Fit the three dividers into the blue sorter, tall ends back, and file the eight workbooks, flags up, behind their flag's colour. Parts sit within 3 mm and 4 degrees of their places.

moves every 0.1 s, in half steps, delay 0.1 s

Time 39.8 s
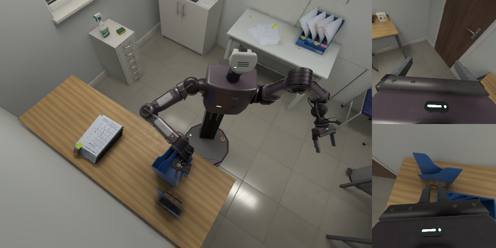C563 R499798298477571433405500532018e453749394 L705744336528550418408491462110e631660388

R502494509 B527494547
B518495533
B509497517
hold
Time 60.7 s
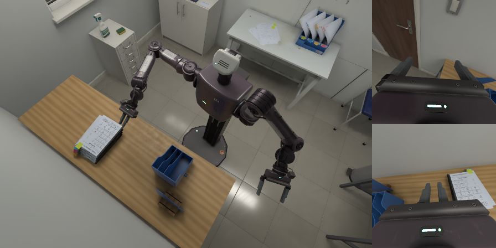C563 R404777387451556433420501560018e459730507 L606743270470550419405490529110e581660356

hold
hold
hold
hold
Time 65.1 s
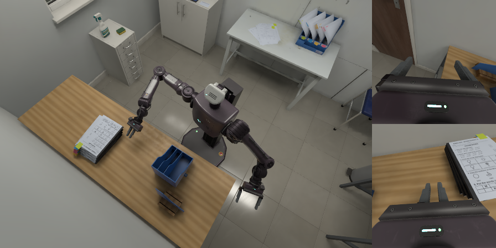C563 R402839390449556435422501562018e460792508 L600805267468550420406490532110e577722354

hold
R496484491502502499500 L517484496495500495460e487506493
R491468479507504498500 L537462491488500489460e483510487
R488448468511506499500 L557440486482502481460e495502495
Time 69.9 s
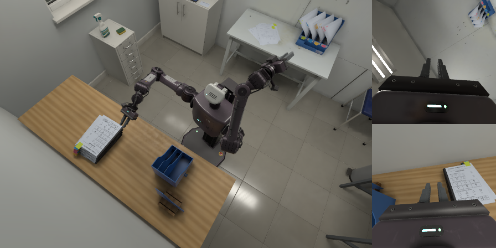C563 R401794391449556435421500562018e454786500 L628658422577486562467574558018e567733338

R502498499 L509502498
hold
R502498499 L506500500
R502498499
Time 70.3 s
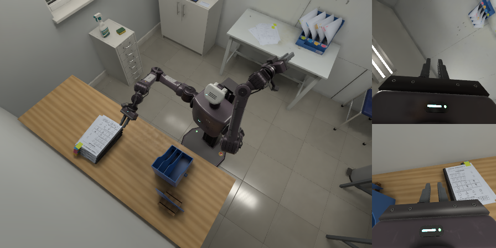C563 R401794391449556435421500562018e454786500 L628658422577486562467574558018e567733338

hold
L485494502501494498500
L432480507503478490500
L386468508504466485500
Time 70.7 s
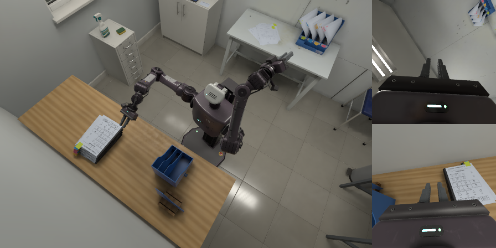C563 R401794391449556435421500562018e454786500 L625657422575485565466575557018e567733337

L368468499505462483500
L365474494505462483500
L369478487503464480500
L373482481503466480500
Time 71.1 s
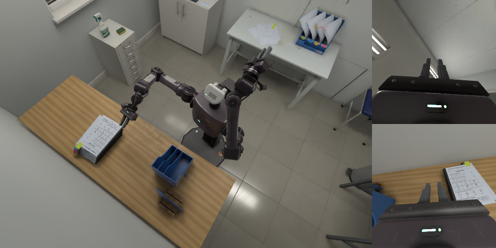C563 R401794390449556435421500562018e454786500 L595651422551474582461578549018e570738330

L371490473503466480500
L371496464502466478500
L373502455502468478500
L378508452502470478500
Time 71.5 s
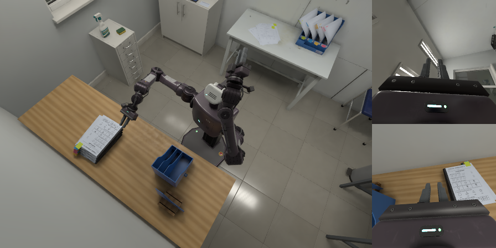C563 R401794390449556435421500562018e454786500 L566649415524466591463584541018e573742324

L379512448502470476500
L383516443502472476500
L384522439502472476500
L387530435500474475500
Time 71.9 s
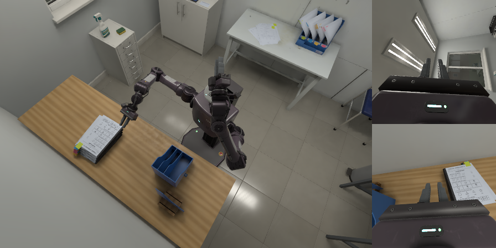C563 R401794390449556435421500562018e454786500 L538652403498463593471589535018e576746319

L394536429501476473500
L397542426503476474500
L404546423503476474500
L407552422503476474500
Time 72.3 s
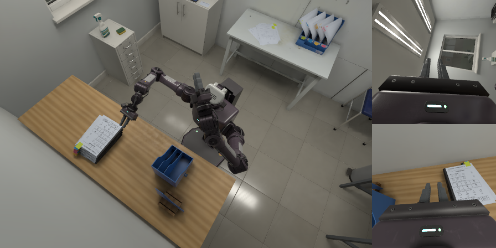C563 R401794390449556435421500562018e454786500 L513661388473464590483593532018e579750316

L411556419503476474500
L418562419503478472500
L425568416503480472500
L427572415503480472500
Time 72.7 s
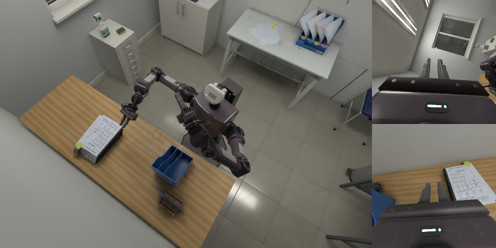C563 R401794390449556435421500562018e454786500 L493674370452470582498595532018e583753313

L431574414504480470500
L438578414504482470500
L446586414504482470500
L452590413506482470500
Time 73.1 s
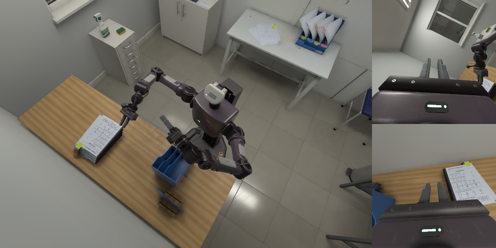C563 R401794390449556435421500562018e454786500 L479689353437480575512593535018e585756311

L458592415506484470500
L462596414506484470500
L470600418508484469500
L477604420508484469500
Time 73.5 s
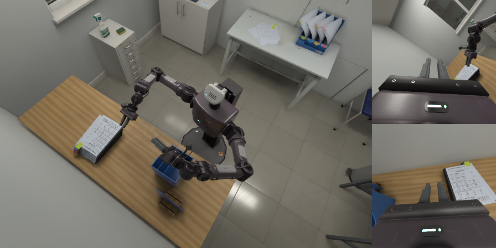C563 R401794390449556435421500562018e454786500 L468713332424494564530585543018e588760309

L483606421508486469500
L488608420508486469500
L493610422508486469500
L503612426508486469500
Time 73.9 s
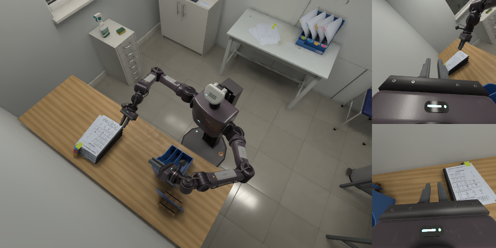C563 R401794390449556435421500562018e454786500 L463737314417509556543573552018e590763307

L509612432510486468500
L515614434510486468500
L519616435510488468500
L526616439512488468500
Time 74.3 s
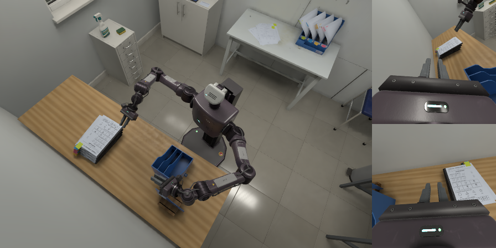C563 R401794390449556435421500562018e454786500 L465762298416526549554557562018e593765306

L534616443512486468500
L541614447512486468500
L546616450514488469500
L551616453514488469500
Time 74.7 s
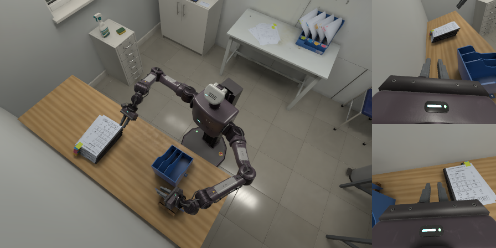C563 R401794390449556435421500562018e454786500 L471785287419539544558539571018e595768305

L556612459514488469500
L560602468514490471500
L554590475513490474500
L544572481510492478500
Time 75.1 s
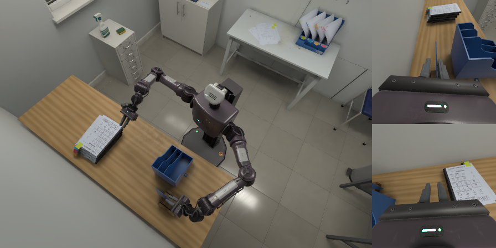C563 R401794390449556435421500562018e454786500 L484812277427554543558515580018e597771304

L532548488508494486500
L519526492504496491500
L511512497
L504502501
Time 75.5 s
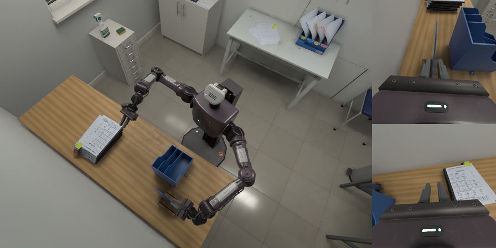C563 R401794390449556435421500562018e454786500 L490822274431558543555504583018e597773304

hold
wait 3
R503498503 L499498504
L498496506
hold
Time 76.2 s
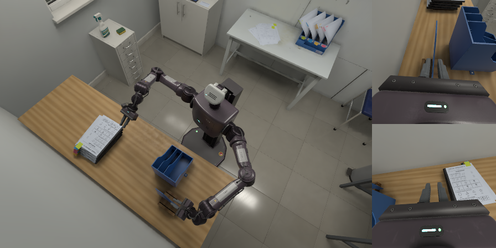C563 R401794390449556435421500562018e454787500 L490822274431559543555505583018e597773304

R501498502
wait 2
L489512510
L475526518501500498500
L459536529
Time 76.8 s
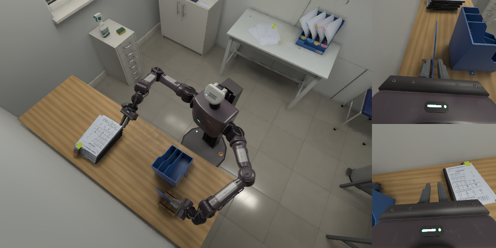C563 R401794391449556435421500562018e454787500 L489823275431559543555505583018e596773304

L450542533
L450546534
L455542532
L464530526
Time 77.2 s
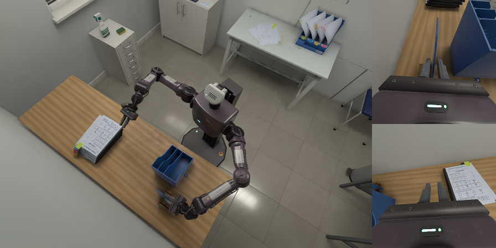C563 R401794391449556435421500562018e454787500 L478832281432559543556504583018e590778303

L477520517
L490508508
L499500504
hold
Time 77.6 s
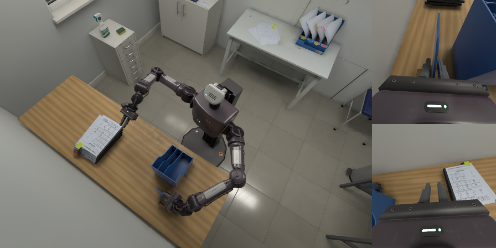C563 R401794391449556435421500562018e454787501 L473838285432559543555504583018e586780303

hold
hold
hold
L502498501500500500482
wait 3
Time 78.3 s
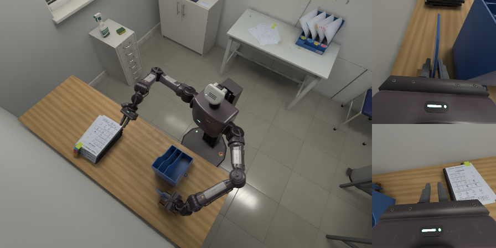C563 R401794391449556435421500562018e454787501 L472837285432559543555504583018e586780303

hold
hold
L503488503
L503466503
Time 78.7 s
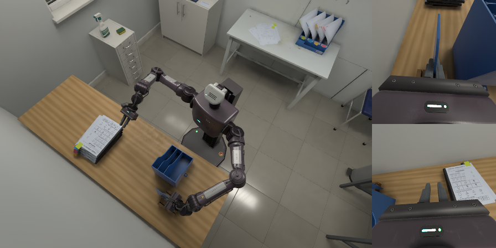C563 R401794391449556435421500562018e454787500 L472837285432559543555504583004e586780303

L503442503
L503424503
L505404503
L505386505
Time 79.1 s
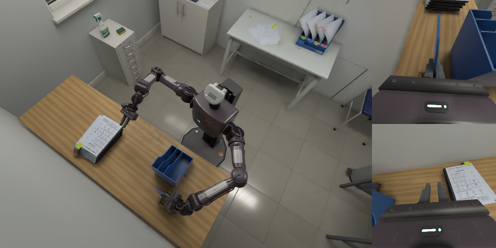C563 R401794391449556435421500562018e454787501 L473827286432559543555504583004e587776304

L503376505
L504372507
L504382507
L505398505
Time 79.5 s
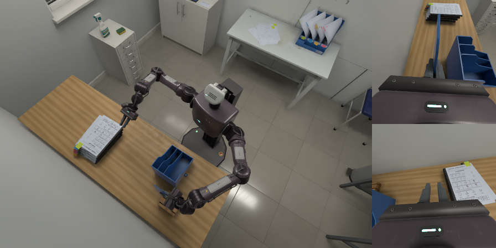C563 R401794391449556435421500562018e454787501 L473801286432559543555504583004e587764307

L503422503
L504448501
L502470501
L504486501
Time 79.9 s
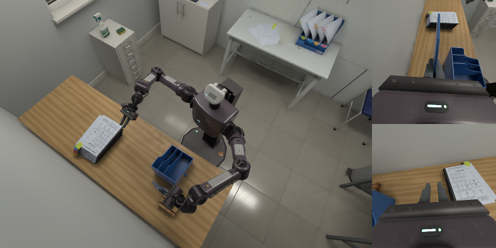C563 R401794391449556435421500562018e454787500 L473783287432559543555504583004e584757311

L504496501
hold
hold
hold
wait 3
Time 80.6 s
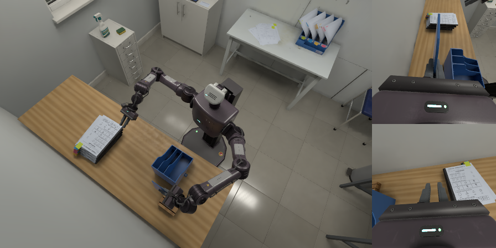C563 R401794391449556435421500562018e454787500 L473782287432559543555504583004e584756311

hold
B499498502
B496491506
L503498503 B491482513
L502496509 B486472521
B482463527
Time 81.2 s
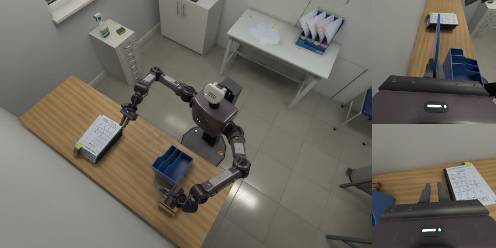C563 R401794390450556434420500560018e451787502 L475782288431559542554503584004e585756316

B479455532
B477450536
B475445540
B474442543
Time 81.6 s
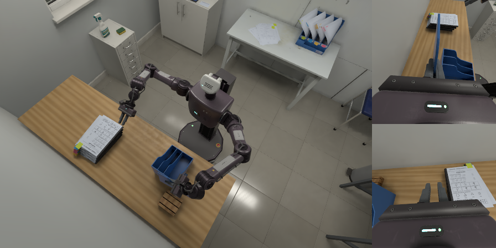C563 R399794395457556429415500553018e438787511 L482781301427559535546504589004e589756337

B473439545
B473439545
B474441543
B475445540
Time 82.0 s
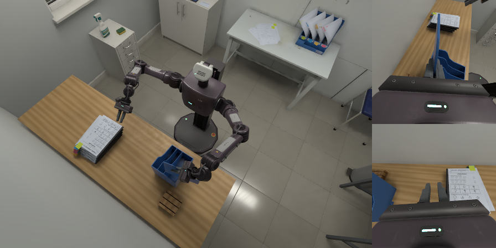C563 R394794400467556424409500540018e418787519 L490782317423559525533504594004e591756368

B476449537
B479454534
B483462528
B486470522
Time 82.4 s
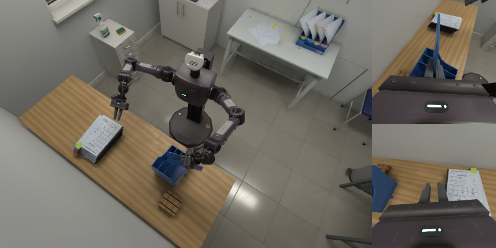C563 R389794404476556421404501530018e399787524 L494782333421559515522504598004e589756395

B490480515
B494489509
hold
hold
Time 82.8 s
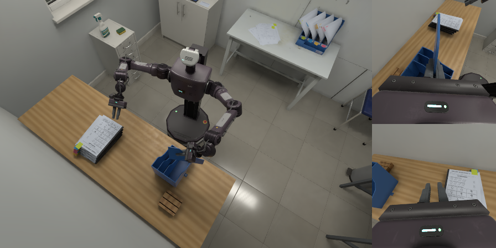C563 R387794405480556420403501525018e391786526 L495782340420559511517504599004e587756406

hold
hold
hold
hold
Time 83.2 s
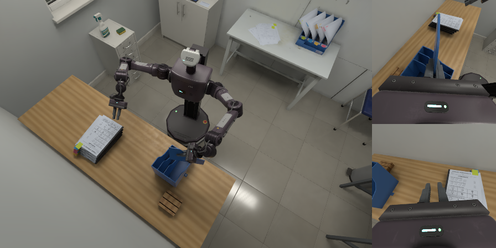C563 R388794404480556420403500525018e392787526 L496782339420559512517504599004e587756406

hold
hold
L502500499500490500500
L499500496500478500500
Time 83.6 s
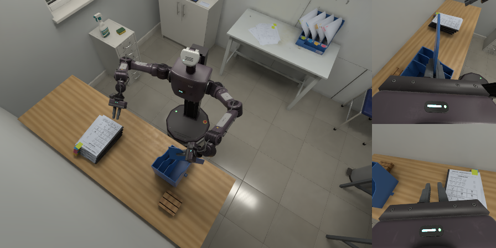C563 R388794405480556420403500525018e392787526 L496782339420559511517504599004e587756406

L498500491502466501500
L498502485501456502500
L499502481499448502500
L499500479502444501500
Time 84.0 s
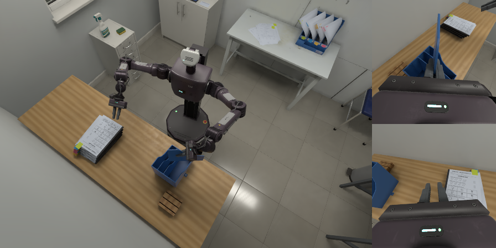C563 R388794405480556420403500525018e391787526 L495782337419559492492503600004e595759407

L497498479502442501500
L496498476500444500500
L493498471500444500500
L490498466501444502500
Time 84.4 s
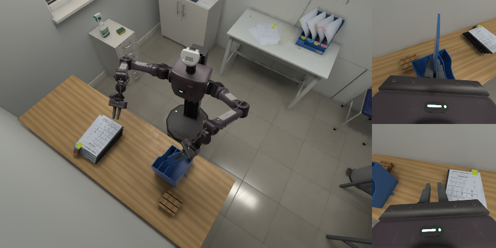C563 R388794405480556420403500525018e391787526 L494783332428559464456502590004e599760409

L489498464501450502500
L490498466500460500500
L492496473500470500500
L494496482500480500500
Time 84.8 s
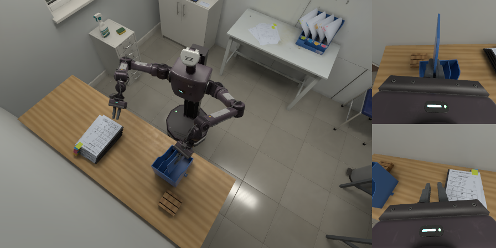C563 R388794405480556420403500525018e391787526 L491783324448559438423500564004e589756407

L498498491500490500500
L502498499500496500500
hold
hold
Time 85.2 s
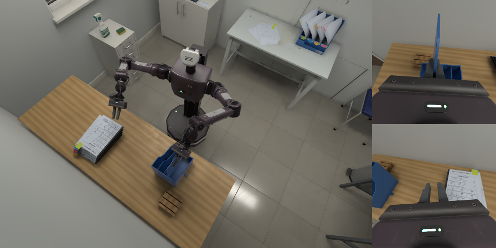C563 R388794405480556420403500525018e391787526 L490783321455559433417500556004e584755406

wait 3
L504498501
hold
L504498501
hold
hold
L506504502
L510512503502498501500e502500501
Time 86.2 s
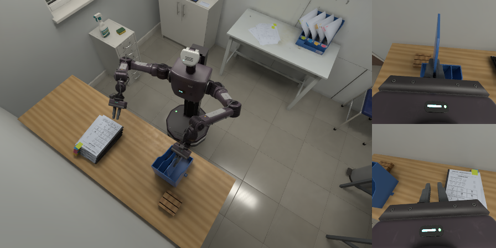C563 R388794405480556420403500525018e391787526 L490783321455559433417500556004e584755406

L510520503
L506526502
L501534502
L502542501
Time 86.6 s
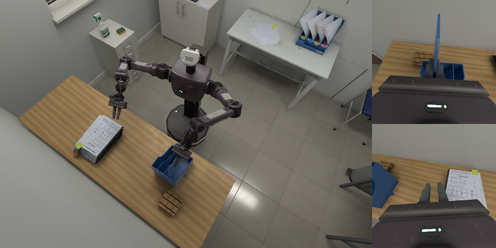C563 R388794405480556420403500525018e391786526 L491788321455559433417500555004e586756406

L502556501
L502568499498500501500
L502576499
L502574501
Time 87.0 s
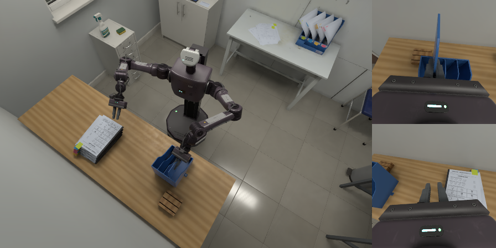C563 R388794405480556420403500525018e391786526 L491802320455559432417500555004e588761404

L502558501
L502544501e501514496
L501532502
L501524502
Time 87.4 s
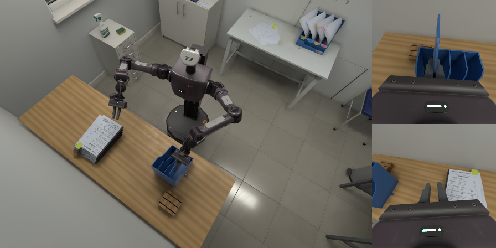C563 R388794405480556420403500525018e391786526 L491814320455558432417500555004e589766402

L501522502
L502518501
L502508501
hold
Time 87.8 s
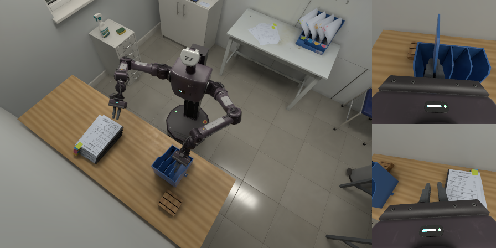C563 R388794405480556420403500525018e391786526 L491819320455559433417500555004e589768401

L501498502
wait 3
L502522501
L503546503
L503564503
